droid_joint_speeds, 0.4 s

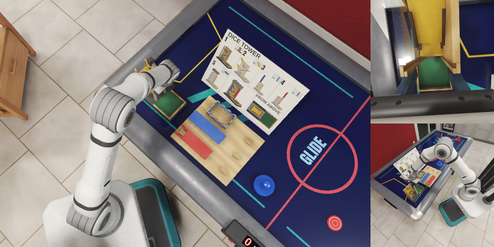R joints 45 39 100 22 40 89, 499 -360 909, 21 12 -97, 51 -86 0, 58. Torso joints 519. Base. Camera -57 -289 2103, 29 -10 -95, -31 -95 0

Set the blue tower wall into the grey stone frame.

[0.13, -0.05, 0.06, 0.32, 0.05, -0.35, 0.68, 0.000, 0.000, 0.000, 0.000]
